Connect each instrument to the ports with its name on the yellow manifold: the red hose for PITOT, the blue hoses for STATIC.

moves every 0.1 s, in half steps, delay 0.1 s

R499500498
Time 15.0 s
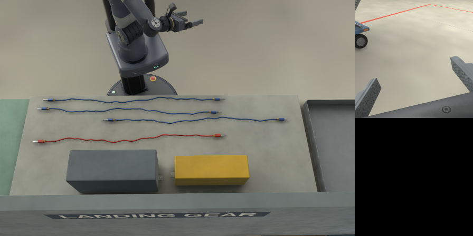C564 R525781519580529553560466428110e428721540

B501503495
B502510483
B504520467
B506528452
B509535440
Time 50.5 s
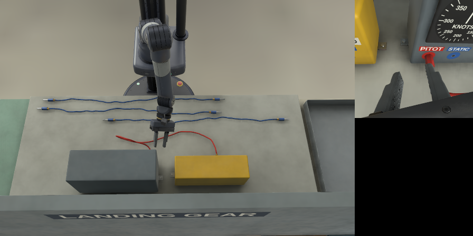C564 R484861386486561422407465489036e486745457

R602494540516472501500
R602500537516472501500
R600504534516472501500
R603504531516472498500
R601504533515472496500
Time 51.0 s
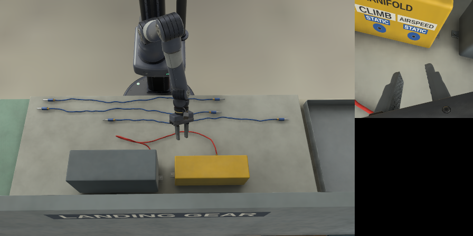C564 R514860398506573431415468459036e496740467

R601504533515472496500
R601504533514470495500
R603502531514470495500
R603502534512470493500
R603502534511470491500
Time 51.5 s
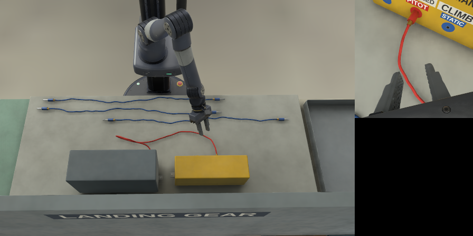C564 R543862406526580446428478434036e505740471

R600502534511470491500
R597498531508472491500
R596498529507472489500
R599498532507470487500
R601498533508470484500
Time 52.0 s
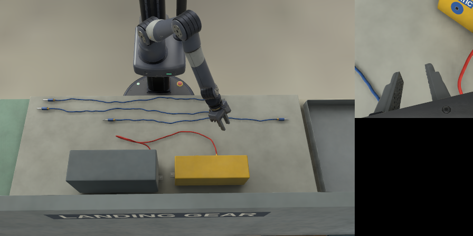C564 R570863415544581462448489415036e513744472

R601498533506470485500
R599500532505470484500
R599500532504472482500
R599502532504472482500
R600504534502472480500
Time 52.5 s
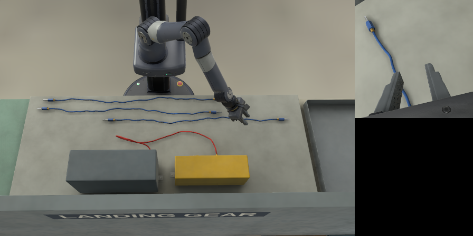C564 R598863424564575481472499404036e523751472

R597506531501474482500
R595508530499476483500
R585512528496480485500
R571516523496486488500
R555514518498490491500
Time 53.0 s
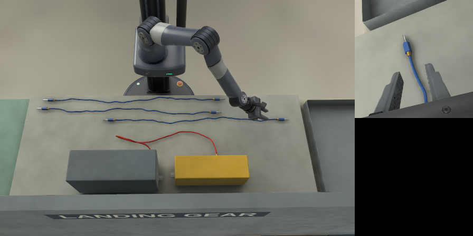C564 R622865432576565496493501400036e534765471

R538512513498494494500
R522508508498496497500
R509502505
hold
hold
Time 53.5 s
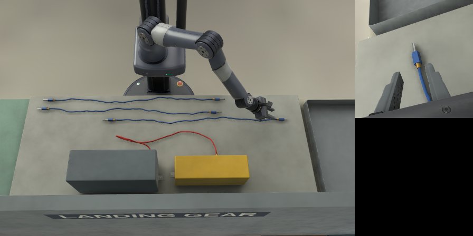C564 R632868435579562499499500400036e539772471

hold
hold
R497498500
R496498498
R496498498
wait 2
R513506500
R529514498
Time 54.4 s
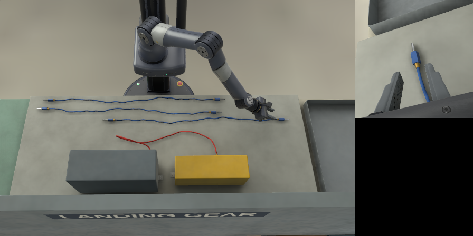C564 R632868435579562499499500400036e538772471

R542524498500498500500
R546530497
R540534499
R528532501
R517524499
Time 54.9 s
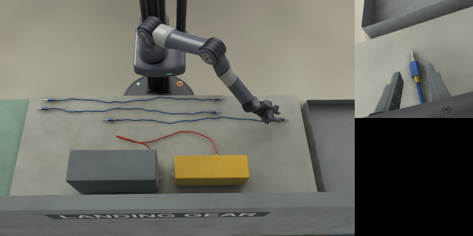C564 R642876434579562500500500400036e544784471

R507516499
R501508502
hold
hold
R498498501502498499464
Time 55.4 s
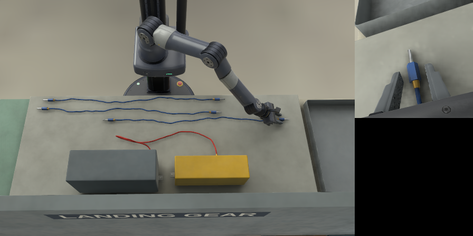C564 R645880434579562500500500400036e545790471

hold
R498498501500500500500
R498496501
hold
hold
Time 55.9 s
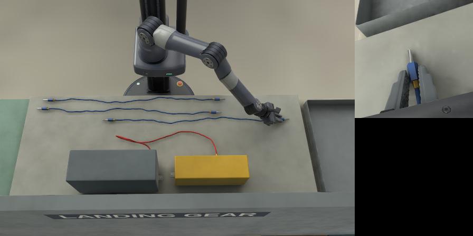C564 R645880434579562501501500400017e545790471

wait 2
R490478497
R481458492500504500500
R461444482501514502500
R443444476504524505500
R439458471505530506500
